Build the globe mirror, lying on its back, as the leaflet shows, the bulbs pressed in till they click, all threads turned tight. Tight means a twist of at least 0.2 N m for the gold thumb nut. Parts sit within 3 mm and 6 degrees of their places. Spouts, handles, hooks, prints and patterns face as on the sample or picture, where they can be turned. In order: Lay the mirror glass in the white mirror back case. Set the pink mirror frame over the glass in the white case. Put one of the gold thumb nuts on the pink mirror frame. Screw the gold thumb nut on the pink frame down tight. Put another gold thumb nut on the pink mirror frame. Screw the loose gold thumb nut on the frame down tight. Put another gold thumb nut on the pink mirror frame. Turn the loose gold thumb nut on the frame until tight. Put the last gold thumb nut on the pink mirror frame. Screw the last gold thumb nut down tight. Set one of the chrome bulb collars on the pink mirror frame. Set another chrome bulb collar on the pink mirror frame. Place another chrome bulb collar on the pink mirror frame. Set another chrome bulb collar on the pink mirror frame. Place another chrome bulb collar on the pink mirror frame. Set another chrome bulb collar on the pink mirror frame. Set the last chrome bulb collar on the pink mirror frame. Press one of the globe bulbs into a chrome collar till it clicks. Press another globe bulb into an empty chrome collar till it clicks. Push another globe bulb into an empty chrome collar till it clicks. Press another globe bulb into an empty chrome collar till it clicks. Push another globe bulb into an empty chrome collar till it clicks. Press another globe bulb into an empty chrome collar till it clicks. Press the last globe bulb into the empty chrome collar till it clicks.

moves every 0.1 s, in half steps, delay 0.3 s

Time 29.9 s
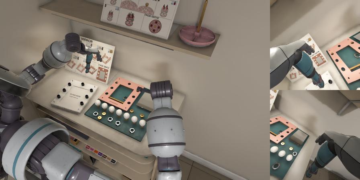C545 R540689416499600500545500589119t521486652i530630654m506630655e529682288 L436693506501600500455500411119t521514652i530370654m506370654e333709496

hold
B500498500
B500493501
B500486502
B500480503
B499474504
B499470505
B500467505
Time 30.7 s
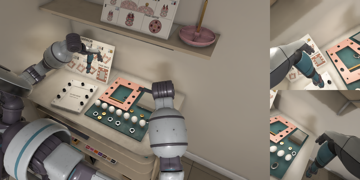C545 R542689415500600500545500589119t521486652i530630654m506630655e531682287 L438693505501600500455500411119t521514652i530370654m506370654e335709495

B500466505
B500466505
B500468505
B499471504
B499476503
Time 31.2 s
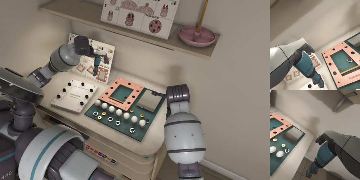C545 R557689410499600500543500590119t521486652i530630654m506630655e546682282 L451693498501600500457500410119t521514652i530370654m506370654e347709487

B500481503
B500488502
B500495501
hold
hold
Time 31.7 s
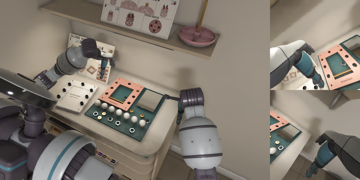C545 R568689406499600500542500591119t521486652i530630654m506630655e560682278 L461693493500600500458500409119t521514652i530370654m506370654e358709480

hold
hold
hold
hold
hold
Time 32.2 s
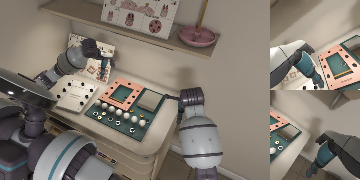C545 R568689407500600500542500591119t521486652i530630654m506630655e561682278 L460693493501600500458500409119t521514652i530370654m506370654e358709479

L498490490496498499500e492476508
L497478480489498499500e484452517
L493464471483498498500e480434520
L490454461477498498500e480424520
L486440454473496499500e480412520
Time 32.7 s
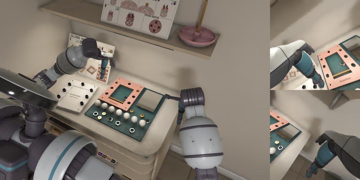C545 R568689407499600500542500591119t521486652i530630654m506630655e562682278 L461691491501600498459498409119t521514652i530370654m506370654e358707480

L485430448471496499500e484410517
L480422447469498500500e485412512
L475418451467500500500e471406507
L470416456469502500500e464400503
L468412463471502501500e452392498
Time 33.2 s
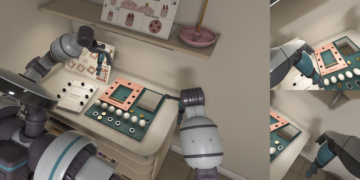C545 R568689406499600500542500591119t521486652i530630654m506630655e562682278 L457677479502597476461478410119t521514652i530370654m506370654e353686485

L465412468472504503500e446388491
Re500498500 L462408475474508503500e444386483
L458410482478510502500e445394477
L455410487480510503500e449396472
L451410494483512504500e454398466
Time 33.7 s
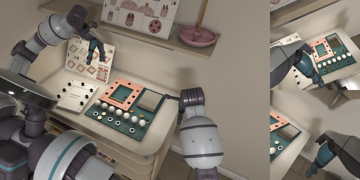C545 R568689406499600500542500591119t521486652i530630654m506630655e562682278 L449654467499587452459455420119t521514652i530370654m506370654e343658485

L451412500487514505500e457402462
L450414507489516505500e471420466
L449414511491516504500e490446478
L449420517493518506500e497454480
L452428521495518505500e493444473
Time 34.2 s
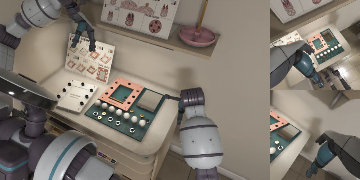C545 R568689406499600500542500591119t521486652i530630654m506630655e562682278 L436630464489579439453442433119t521514652i530370654m506370654e330631477

L457438519497516505500e484432463
L465450515499514504500e483430459
L474462511499510504500e488440462
L482474509500506502500e493456471
L491488506500504502500e494478483
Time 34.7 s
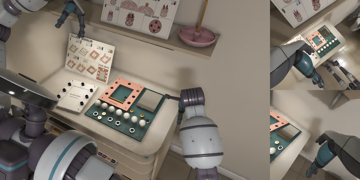C545 R568689407499600500542500591119t521486652i530630654m506630655e562682278 L423610469476575438446436444119t521514652i530370654m506370654e326615469

L497498505
hold
hold
hold
Rt500496499i500506498m500502499
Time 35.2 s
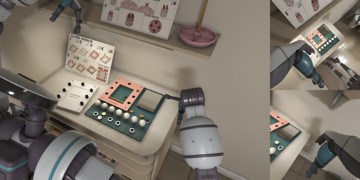C545 R568689406499600500542500591119t521486652i530630654m506630655e562682278 L419605470472574439445435447119t521514652i530370654m506370654e324605463

Rt499486493i500516491m500511494
Rt498478487i500524484m500519487 L500500500
Rt503476482i500522482m500519484
Rt503483485i500516485m500518484
Rt500491490m500513489
hold
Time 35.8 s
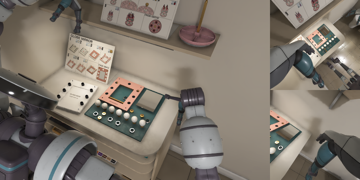C545 R568689406499600500542500591119t520473645i530644646m506641648e562682278 L419605470472574439445435447119t521514652i530370654m506370654e324605463

hold
hold
Re500510502
Re501520512
Re502526514
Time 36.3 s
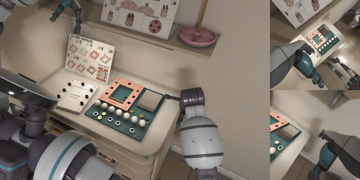C545 R568689406499600500542500591119t521456630i530660631m506660632e562682278 L419605470472574439445435447119t521514652i530370654m506370654e324605463

Re502526514
Re502530514
Re501532520
Re501534520
Re500538525
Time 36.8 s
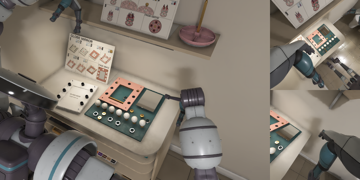C545 R568689406499600500542500591119t521456630i530660631m506660631e562687281 L419605470472574439445435447119t521514652i530370654m506370654e324605463

Re499542529
Re499540529
hold
hold
hold
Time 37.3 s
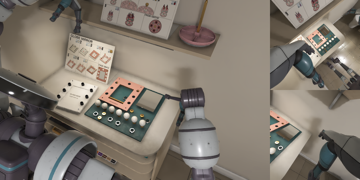C545 R568689406499600500542500591119t521456630i530660631m506660631e562697287 L419605470472574439445435447119t521514652i530370654m506370654e324605463

hold
hold
hold
R496502509500514500500t501503503i500496504m500497503e504486501
R491504521500528500500t501506506i500492507m500494506e510466506
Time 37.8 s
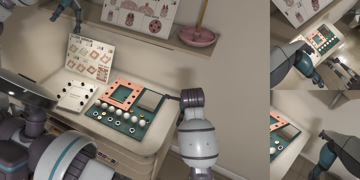C545 R568689406499600500542500591119t521456630i530660631m506660631e562700289 L419605470472574439445435447119t521514652i530370654m506370654e324605463

R487508530500530500500t500509509i500490509m500491509e514446505
R484512533500528500500t500511509i500489509m500489509e514448513
R484516535500526500500t500511508i500489509m500489509e512478532
R483518539500526500500t500509506i500489508m500489508e511522559
R483524546500524500500t500506504i500494504m500495504e508548579
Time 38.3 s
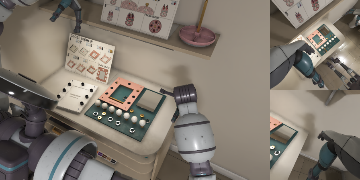C545 R566691411499600499558501582119t521463638i530651639m506653639e564693290 L419605470472574439445435447119t521514652i530370654m506370654e324605463

R479528553500526498500t500504502i500496503m500495504
R471534565500530498500t500503501i500498501m500497502e502542605
R465540573500534498500t500501501m500499500e504516602
R466542575500536498500t500503500i500493502m500495501e506494594
R467542573500536498500t500495497i501500500m500499500e504482588
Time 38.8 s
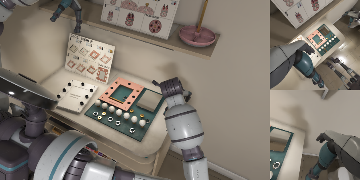C545 R561697423499600499576501565119t521476646i530640648m506641649e566698306 L419605470471574439445435447119t521514652i530370654m506370654e324605463

R469544572500534500500t500501500i500502499e500480589
R469544570500534500500t500508503i500498501m500499500e496478590
R470544568498532500500t500519506i499490503m500495501e495468586
R470542568500532498500t500497499i500502499m500502500e496446582
R469544570500534498500t500493498i500506498m500503500e495432584
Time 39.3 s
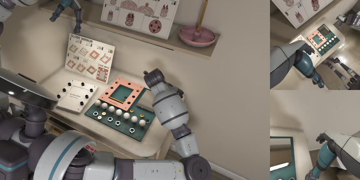C545 R552709443499600498593501536119t521476646i530638649m506638649e567697332 L419605470472574439445435447119t521514652i530370654m506370654e324605463

R467544571500534500500i500507498e488434588
R469544572500534500500e477440597
R469544570500534498500e471446596
R470542568500534498500e464458594
R472536561500536500500e461462589
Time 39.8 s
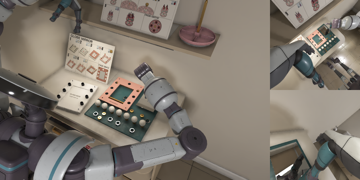C545 R544721462499600497600501504119t521478647i530639648m506639650e565683356 L419605470472574439445435447119t521514652i530370654m506370654e324605463

R478532549500536500500e461464580
R483526537500534498500e464470567
R490520525500528498500e471478549
R495516514500520498500e481486530
R499510502500510500500e491494515
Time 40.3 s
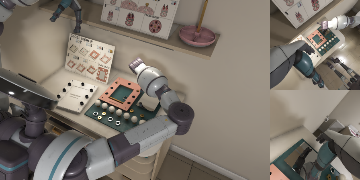C545 R537731478499600497596500471119t521478647i530639649m506639650e555671381 L419605470472574439445435447119t521514652i530370654m506370654e324605463

hold
hold
hold
R500508500e499496502
R502518500e499492502
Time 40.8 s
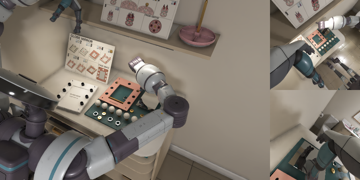C545 R536734480500600496591499459119t521478647i530639649m506639650e551668388 L419605470472574439445435447119t521514652i530370654m506370654e324606463

R504526499e500484498
R503530497500498500500e500482498
R504528499e499486502
R502526500e496490507
R500520500e497488503
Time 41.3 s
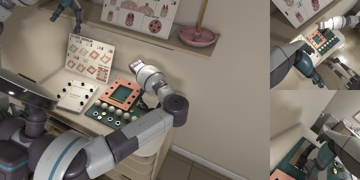C545 R537738480500600496591499459119t521478647i530639649m506639650e551666388 L419605470472574439445435447119t521514652i530370654m506370654e324605463

R498512500e497486503
R496514501e495488505
R497514503e494490508
R497512503
R494514501t500501501i500498501m500498501
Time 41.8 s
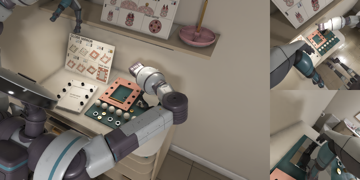C545 R537743480500600496591499460119t521478647i530639649m506639650e550663389 L419605470472574439445435447119t521514652i530370654m506370654e324605463

R489510505t500503501i500497501m500499500
R486504508t500501501i500498501m500499501
R489502505
R495502503t500499500
R500504500
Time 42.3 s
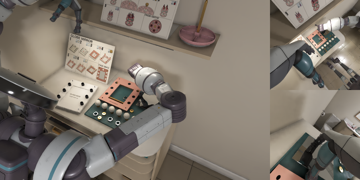C545 R535747481500600496591499459119t521480648i530637649m506637650e549662391 L419605470472574439445435447119t521514652i530370654m506370654e324605463

R503506497
hold
hold
Rt500502501i500498501m500498501
Rt500506503i500495503m500494503
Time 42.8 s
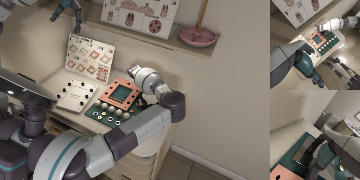C545 R534747481500600496591499460119t521479648i530637650m506637651e548663392 L419605470472574439445435447119t521514652i530370654m506370654e324605463

Rt500509504i500492504m500491503
Ri501500500m500489503
Rt500503500i500496501m500501499
Rt500508502i500492503m500501500
Rt500514503i499489504m500499500
Rt500514504i500488504m500496501
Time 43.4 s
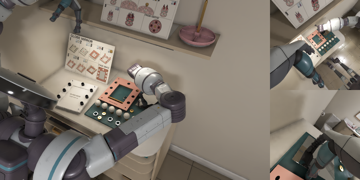C545 R534747481500600497591499459119t521482650i530635651m506630654e548663392 L419605470472574439445435447119t521514652i530370654m506370654e324605463

Rt501514504i500487504
hold
hold
hold
R506498499
R509492496
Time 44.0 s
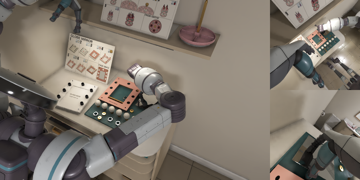C545 R534747481500600497591499460119t521483650i530634652m506630654e548663392 L419605470472574439445435447119t521514652i530370654m506370654e324605463

R511484495e504480493
R507476496e501468496
R503472497e498464499
R498468500500498500500e498468499
R488470503500484500500e500470494
R479470507498470500500
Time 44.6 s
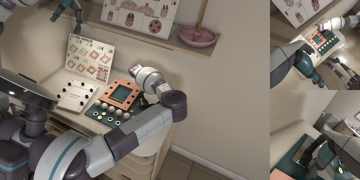C545 R536745480500600497591499460119t521483650i530633652m506631654e549660391 L419605470472574439445435447119t521514652i530370654m506370654e324605463

R464474511498462500500
R447482512500462500500
R441486511500462500500e496484501
R439490512500462500500e495484503
R438492510500462502500e496484501
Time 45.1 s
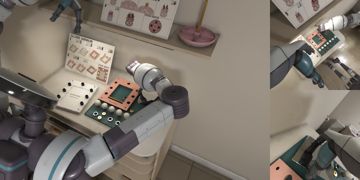C545 R532737482500600496597499478119t521483650i530633652m506631654e549652389 L419605470472574439445435447119t521514652i530370654m506370654e324605463

R438490510500462502500
R440494507500462500500
R444492506500464500500i499489503
R466496503500478502500
R488498501500492502500
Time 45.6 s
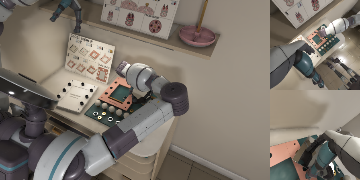C545 R516735485502600496599499514119t521483650i530633652m506631654e548649390 L419605470472574439445435447119t521514652i530370654m506370654e324605463

hold
hold
R502498500
hold
R486496502500492500500e498492500
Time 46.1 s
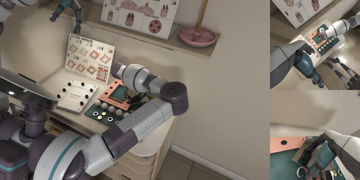C545 R508734486502600497595499531119t521483650i530633652m506631654e547648391 L419605470472574439445435447119t521514652i530370654m506370654e324605463

R462496504500476500500e495488503
R443494504500464500500e495488503
R437494504500462500500e497492503
R439494503500462500500e497494503
R439496503500462500500e497492503
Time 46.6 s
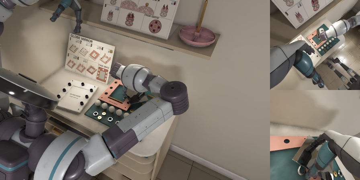C545 R504734486502600497592499538119t521483650i530633652m506631654e547647391 L419605470472574439445435447119t521514652i530370654m506370654e324605463

R438496501500462502500e497496503
R439494503500462502500e497496503
R438498500498460500500e495498505
R438496501500460500500e495498505
R438494501500462502500e497494503
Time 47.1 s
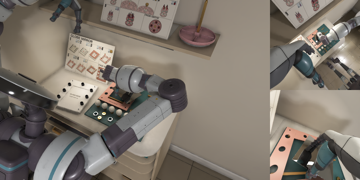C545 R488732488503600499573499569119t521483650i530633652m506631654e545645392 L419605470472574439445435447119t521514652i530370654m506370654e324605463

R440496499500462502500e493496506
R440494499500462502500
R440494499500462502500t499515503
R440496499500462502500
R440496499500462502500e488496511
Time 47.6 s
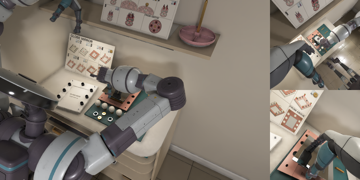C545 R471732488504600499543499590119t522483650i530633652m506631654e544644394 L419605470472574439445435447119t521514652i530370654m506370654e324605463

R439496497500462500500
R437496496500462500500t499512503m500495501
R439498495499462502500
R439498497499462502500e489498513
R441498497500462502500e487494514
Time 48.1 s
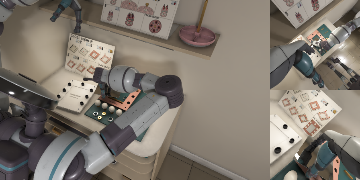C545 R454731488504600501508499600119t521485651i530635651m506632654e541643397 L419605470472574439445435447119t521514652i530370654m506370654e324605463

R439496495500462502500e484496517
R438496493500462500500e482498519
R441498495500462500500e480494520
R441498495500462502500t501515504m500497500e478494520
R440498493499462502500e475496523
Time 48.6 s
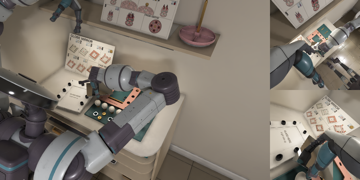C545 R439731487503600502476499597119t521483650i530633652m506631654e537643401 L419605470472574439445435447119t521514652i530370654m506370654e324605463

R440498493500462500500e472496526
R440498491500462500500e472498526
R439500489500462502500e472504526
R440500491499462502500e474506525
R442500490499462502500e470512528
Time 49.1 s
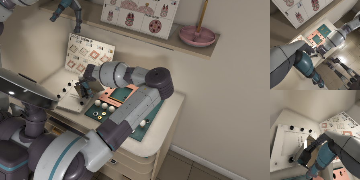C545 R421730485502600503440499580119t521483650i530634652m506631654e531642407 L419605470472574439445435447119t521514652i530370654m506370654e324605463

R441502486500462500500
R447506487500462500500
R455508487500462500500
R469508492500464502500
R482510494500470502500
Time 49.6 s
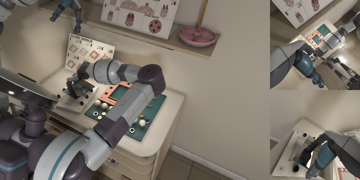C545 R404731482501600503415499553119t521483650i530634652m506631654e523644415 L419605470472574439445435447119t521514652i530370654m506370654e324605463

R493508496500480500500
hold
R500500498500498500500
hold
R500498500
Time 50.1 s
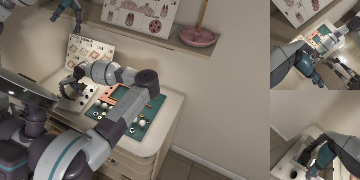C545 R397733480499600503404498528119t521483650i530634652m506631654e519656420 L419605470472574439445435447119t521514652i530370654m506370654e324605463

R500500502498502500500
R499506504492502502500
R500512506485502506500e492524508
R498518509479502507500e494536508
R500522506481502505500
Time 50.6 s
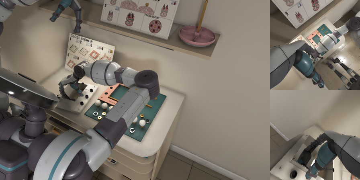C545 R397734480499600503403499526119t521483650i530634652m506631654e519656420 L419605470472574439445435447119t521514652i530370654m506370654e324605463

R499524504488502503500
R500522502494502501500
R500518502
R500512502
R500508500
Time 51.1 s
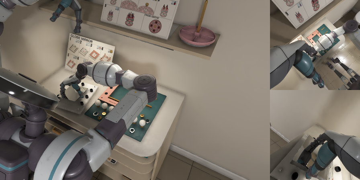C545 R396739481495599488404498528119t521483650i530634652m506631654e518665422 L419605471472574439445435447119t521514652i530370654m506370654e324605463

hold
R501500504
R501500506t500507502i500494502m500498500
Rt499500500i500499500m500500501
Rt499500500i500501500m500501500
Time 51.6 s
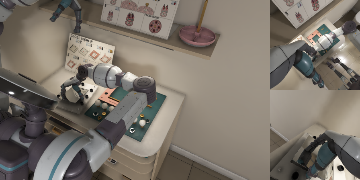C545 R396743481494599487404498529119t521483650i530634652m506631654e517668422 L419605470472574439445435447119t521514652i530370654m506370654e324605463

Rt499500499i500501499m500501499
Rt500500499i500501499m500501498
Rt500497498i500503498m500505497
Rt500494497i500505497m500507496
Ri500503498
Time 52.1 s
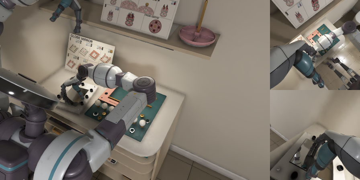C545 R396743482494599487404498529119t521482650i530635651m506632654e517668422 L419605470472574439445435447119t521514652i530370654m506370654e324605463

hold
hold
hold
hold
R500498500t500501500
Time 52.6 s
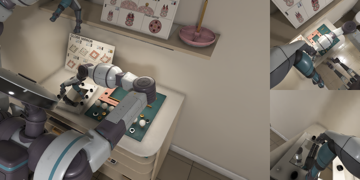C545 R396743482494599487404498529119t521477647i530639648m506639649e517668422 L419605470472574439445435447119t521514652i530370654m506370654e324605463

hold
R500492500
R500486500
R500474500
R500464498e503478497
R500458500e501470498
R502462500
